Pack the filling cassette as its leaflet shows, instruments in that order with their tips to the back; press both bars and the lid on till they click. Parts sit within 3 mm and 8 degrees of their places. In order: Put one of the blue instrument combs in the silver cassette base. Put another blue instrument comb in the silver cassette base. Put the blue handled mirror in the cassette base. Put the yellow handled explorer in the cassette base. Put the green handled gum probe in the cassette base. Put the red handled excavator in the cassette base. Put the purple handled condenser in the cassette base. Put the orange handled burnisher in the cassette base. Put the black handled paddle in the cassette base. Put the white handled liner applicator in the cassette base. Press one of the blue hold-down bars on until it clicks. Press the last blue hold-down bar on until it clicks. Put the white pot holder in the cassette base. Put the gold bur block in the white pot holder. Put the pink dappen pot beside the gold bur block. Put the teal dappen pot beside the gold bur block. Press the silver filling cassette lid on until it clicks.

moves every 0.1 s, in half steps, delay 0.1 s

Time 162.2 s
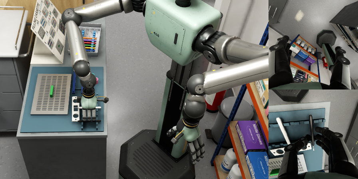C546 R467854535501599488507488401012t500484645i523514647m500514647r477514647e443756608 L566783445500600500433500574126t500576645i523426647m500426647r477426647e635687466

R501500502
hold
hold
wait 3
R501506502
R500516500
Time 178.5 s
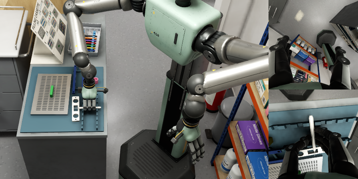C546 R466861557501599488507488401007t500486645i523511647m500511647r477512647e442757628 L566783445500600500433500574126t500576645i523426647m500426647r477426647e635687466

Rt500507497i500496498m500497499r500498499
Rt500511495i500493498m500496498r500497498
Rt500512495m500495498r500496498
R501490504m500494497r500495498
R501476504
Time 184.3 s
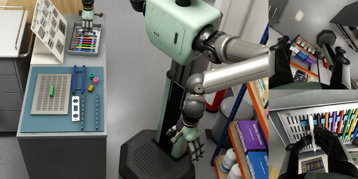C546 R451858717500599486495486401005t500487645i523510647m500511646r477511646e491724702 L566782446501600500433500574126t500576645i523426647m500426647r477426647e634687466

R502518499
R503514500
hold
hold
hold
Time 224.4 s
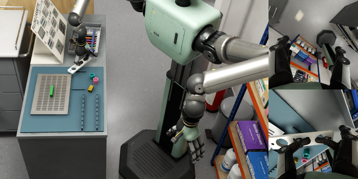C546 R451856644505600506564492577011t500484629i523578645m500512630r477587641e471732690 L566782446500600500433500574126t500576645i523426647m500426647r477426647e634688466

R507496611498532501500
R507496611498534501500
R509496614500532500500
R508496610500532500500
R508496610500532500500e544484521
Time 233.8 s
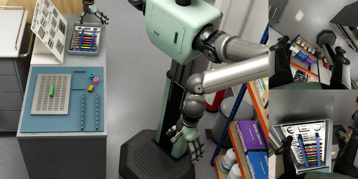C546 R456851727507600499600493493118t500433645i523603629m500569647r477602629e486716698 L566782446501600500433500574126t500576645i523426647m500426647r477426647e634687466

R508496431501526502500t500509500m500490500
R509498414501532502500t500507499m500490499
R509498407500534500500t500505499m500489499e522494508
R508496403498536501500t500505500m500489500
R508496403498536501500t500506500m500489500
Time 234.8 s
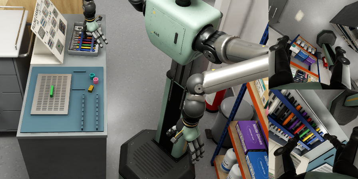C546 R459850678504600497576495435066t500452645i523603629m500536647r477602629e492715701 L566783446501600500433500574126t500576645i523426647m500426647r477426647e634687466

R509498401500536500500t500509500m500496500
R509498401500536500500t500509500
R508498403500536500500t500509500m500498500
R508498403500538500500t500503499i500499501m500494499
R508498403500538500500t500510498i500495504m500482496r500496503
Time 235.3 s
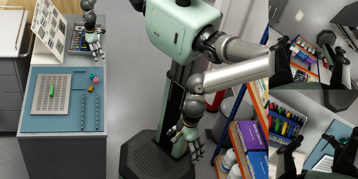C546 R461850651502600497549496413050t500463645i523603629m500531646r477602629e483722698 L566783446500600500433500574126t500576645i523426647m500426647r477426647e634687466

R509498401500536500500t500502500i500501500m500500501r500500499
R509496401500536500500t500502500i500501499m500505501r500501499
R510496403500538500500
R510498403500538500500
R509498401500536500500
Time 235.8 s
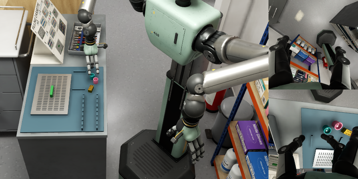C546 R463850625501600497517496401047t500467645i523602629m500531646r477602629e467733687 L566783446500600500433500574126t500576645i523426647m500426647r477426647e634687466

R508498400500536500500
R508498403500536500500
R510498406500536500500e440540412
R508500418500532500500e451532416
R506504432500526500500e461524425
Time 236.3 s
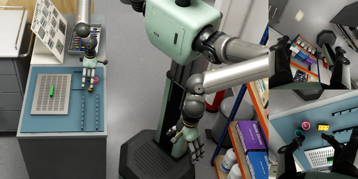C546 R464850599500600497485497401047t500467645i523602629m500531646r477602629e451745666 L566783445501600500433500574126t500576645i523426647m500426647r477426647e634687466

R507512458500518500500
R505518481
R503514495500504500500
R501504502
hold
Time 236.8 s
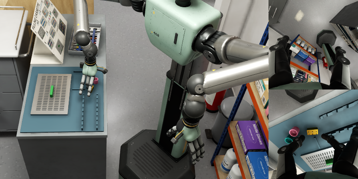C546 R465853593499600497476497403047t500467645i523602629m500531646r477602629e447748658 L566783446500600500433500574126t500576645i523426647m500426647r477426647e634687466

hold
hold
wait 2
R498498501
hold
hold
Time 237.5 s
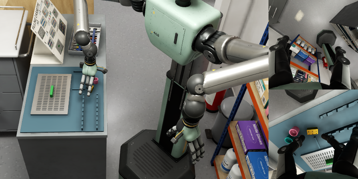C546 R464853593499600497476497403047t500467645i523602629m500531646r477602629e448748659 L566783446500600500433500574126t500576645i523426647m500426647r477426647e634687466

R501500502
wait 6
R501506502
R501514502
R501520502
R503524503
R503524503500498500500
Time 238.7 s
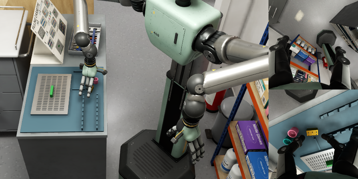C546 R464856593499600497476497403047t500467645i523602629m500531646r477602629e448750658 L566783446500600500433500574126t500576645i523426647m500426647r477426647e634687466

R501522502
R501518502
R501512502
hold
R501500502
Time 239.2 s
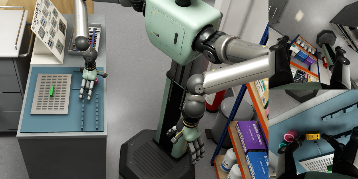C546 R464861593500600497477497403047t500467645i523602629m500531646r477602629e448752657 L566783446500600500433500574126t500576645i523426647m500426647r477426647e634687466

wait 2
Rt500501500m500498500
Rt500505500m500495500
hold
Rt500505500m500495500
Rt500505500m500495500
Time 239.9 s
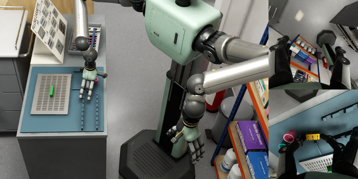C546 R464861593499600497477497403038t500471645i523602629m500526647r477602629e448752657 L566783446500600500433500574126t500576645i523426647m500426647r477426647e634687466

Rt500499500m500495500
Rt500503500m500495499
Rt500508498i500495504m500487496r500495504
Rt500514496i500494505m500481493r500494505
Rt500515496i500494505m500480493r500494505
R501496502t500515496i500494505m500480493r500494505
R501484502i500494505r500494505
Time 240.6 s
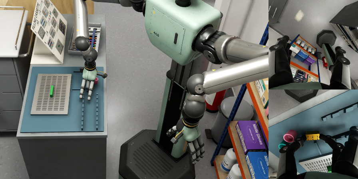C546 R464861593499600497477497403034t500472645i523597634m500524646r477597634e448752657 L566783446500600500433500574126t500576645i523426647m500426647r477426647e634687466

R501468504i500493505r500493505
R500456518500494500500i500493504r500493504
R498452538500486500500i500494504r500494504
R496464561500478500500i500493504r500493504
R491482580500472500500i500493504r500493504
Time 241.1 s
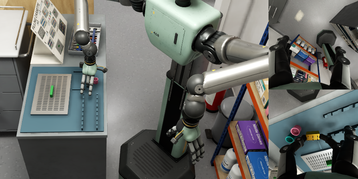C546 R464852598500600497484497401034t500472645i523587641m500524646r477587641e451745667 L566783445500600500433500574126t500576645i523426647m500426647r477426647e634687466

R490492591500466500500i500496502r500496502
R488494598500464500500i500497501r500497501
R488496601500464500500i500498501r500497501
R489496600500464500500i500497501r500497501
R489494600500462500500i500497501r500497501e567458562
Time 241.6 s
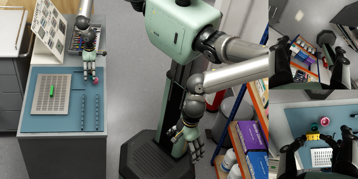C546 R461850623501600497515497401034t500472645i523581644m500524646r477580644e467733687 L566782446500600500433500574126t500576645i523426647m500426647r477426647e634687466

R489494600500462500500
R489494600498462501500
R491496601500464500500
R491494599501464502500
R489494600501462502500
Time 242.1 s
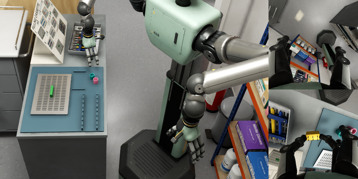C546 R458849650502600497548496412034t500472645i523578645m500524646r477578645e484722698 L566782446500600500433500574126t500576645i523426647m500426647r477426647e634687466

R489494600500462500500e544476518
R488494598500464500500e538478515
R490494597500464500500
R491496599501462502500
R489496600501462502500
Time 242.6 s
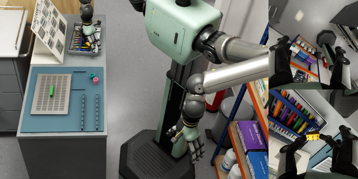C546 R454848677503600498575496434034t500472645i523578645m500524646r477578645e492715701 L566782446500600500433500574126t500576645i523426647m500426647r477426647e634687466

R491494599500464500500
R491494599500464500500
R491494599501462502500e499494498
R490494597501462502500e496500498
R490494597501464502500
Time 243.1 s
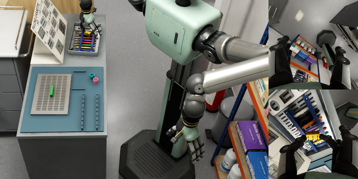C546 R451847703503600499593496464034t500472645i523578645m500524646r477578645e492713700 L566782446500600500433500574126t500576645i523426647m500426647r477426647e634687466

R491494596500464500500
R493496594500464500500
R493510579501470502500
R494522562501478502500
R497528537501486502500
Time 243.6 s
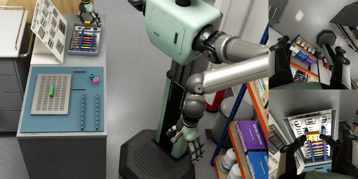C546 R449848727504600499600496494034t500472645i523578645m500524646r477578645e486717698 L566782446500600500433500574126t500576645i523426647m500426647r477426647e634687466

R500526516
R503516503
hold
hold
hold
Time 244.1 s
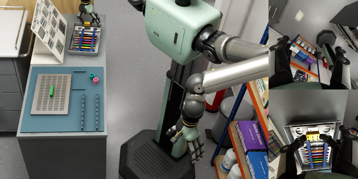C546 R448853731503600500600497498034t500472645i523578645m500524646r477578645e483721698 L566782446501600500433500574126t500576645i523426647m500426647r477426647e634687466

hold
hold
R503498497
hold
hold
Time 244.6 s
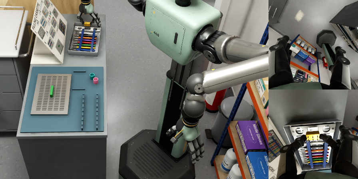C546 R448853731503600500600497498034t500472645i523578645m500524646r477578645e484720698 L566782446501600500433500574126t500576645i523426647m500426647r477426647e634687466

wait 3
R503498500
hold
hold
R503504500
R503510500503498500500
R503516500
R504522502503500500500
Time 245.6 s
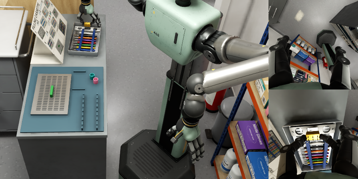C546 R448855731503600501600497499034t500472645i523578645m500524646r477578645e482722697 L566782446500600500433500574126t500576645i523426647m500426647r477426647e634687466

R501526502
R501526502501500502500
R504522502
R503514500
R503506500
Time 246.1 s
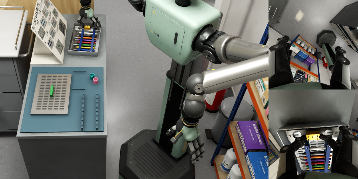C546 R448862731503600502600497498034t500472645i523578645m500524646r477578645e479727696 L566782446501600500433500574126t500576645i523426647m500426647r477426647e634687466

hold
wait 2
Rt500507498m500490497
Rt500499500m500499500
Rm500501500
R503500500t500499500
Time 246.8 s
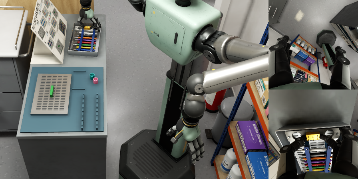C546 R448862731503600502600497498037t500472645i523578645m500526646r477578645e479727696 L566783446500600500433500574126t500576645i523426647m500426647r477426647e634687466

Rt500499500
Rt500498500m500500499
Rt500496500m500502499
Rt500495500m500502500
hold
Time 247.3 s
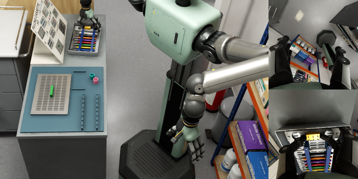C546 R448862731503600502600497498040t500470644i523578645m500528646r477578645e479727696 L566783446500600500433500574126t500576645i523426647m500426647r477426647e634687466

Rt500496500
R503492500
R502478499
R505462491t500501501i500505498m500501500r500505498e527472514
R509452477500498500500i500510495r500510495
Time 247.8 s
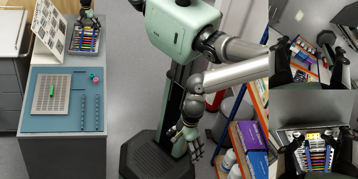C546 R448859731503600502600497498045t500466644i523578645m500529646r477578645e482724697 L566782446501600500433500574126t500576645i523426647m500426647r477426647e634687466

R513456453500496500500i500514492r500514492
R516472429500494500500t500501500i500513492r500514492
R518488409500492500500i500513491r500512492
R519494401499492498500i500510492r500510492
R519494398499492498500i500507494
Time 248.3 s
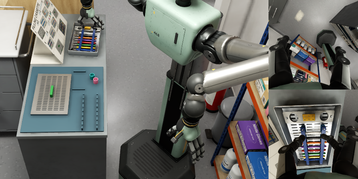C546 R452852713503600503600497504045t500468645i523596634m500530646r477597634e488714698 L566782446501600500433500574126t500576645i523426647m500426647r477426647e634687466

R521496397497492500500i500505496r500506495e511492504
R522496398498492501500
R522496401500492500500
R522496398499492498500
R521496397499492498500
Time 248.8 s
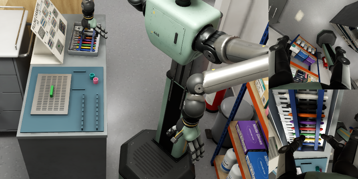C546 R457851685503600502599497511045t500468645i523603629m500530646r477602630e488713698 L566782446500600500433500574126t500576645i523426647m500426647r477426647e634687466

R521496397499492498500
R521496397499492498500e476522494
R521496400498492501500e475530492
R521496397498492501500
R522496398499492498500
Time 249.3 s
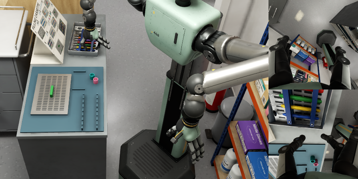C546 R462850657503600502598497519045t500468645i523603629m500530646r477602630e481719696 L566783446500600500433500574126t500576645i523426647m500426647r477426647e634687466

R521496397499492498500
R521498400500492500500
R519496398500492500500
R521496400500492500500
R522496398500492500500
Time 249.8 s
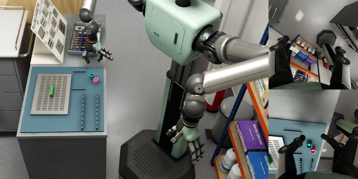C546 R466849629503600501596497526045t500468645i523603629m500530646r477602630e466733686 L566783446501600500433500574126t500576645i523426647m500426647r477426647e634687466

R520498408499492498500
R517500421499492498500
R512508443
R506516469
R504516489500498500500
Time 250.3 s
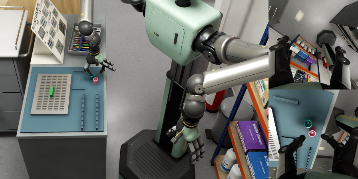C546 R470850609504600501595496532045t500468645i523603629m500530646r477602630e455746672 L566783445500600500433500574126t500576645i523426647m500426647r477426647e634688466

R504508499e494502489
hold
hold
hold
hold
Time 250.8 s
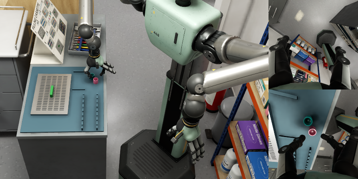C546 R471852608504600501594496533045t500468645i523603629m500530646r477602630e454746671 L566783446500600500433500574126t500576645i523426647m500426647r477426647e634687466

hold
R500500503
hold
R500498503
hold
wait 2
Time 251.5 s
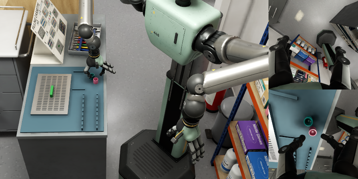C546 R470852608504600501594496533045t500468645i523603629m500530646r477602630e455746671 L566783446500600500433500574126t500576645i523426647m500426647r477426647e634687466

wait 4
R501506502t500501500m500499500
R503514500t500505500m500496500
R503520500500502500500
R503522500t500501500m500499500
R503522503t500505499i500499501m500493499r500499501
R501520502t500502500i500499500m500499500r500500499
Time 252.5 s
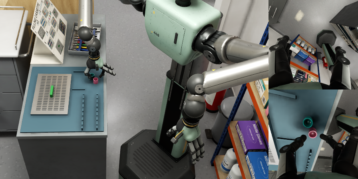C546 R470857608504600502595496532038t500471645i523603629m500527646r477602630e454748670 L566783446500600500433500574126t500576645i523426647m500426647r477426647e634687466

R501514502t500503499m500496499
R501510502t500501500i500501499m500501500
Rm500501501
Rr500502498
hold
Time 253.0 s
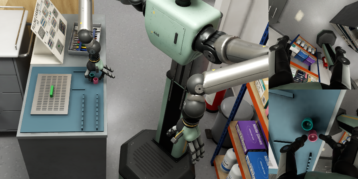C546 R470860608504600501595496532034t500474645i523603629m500525647r477597634e454749670 L566783446500600500433500574126t500576645i523426647m500426647r477426647e634687466

R501500502r500502498
Rt500501500m500498500r500505496
Rt500504501m500495500
Rm500495500
Rt500505500m500495500
Rt500506500m500495500
Rt500501500m500498500
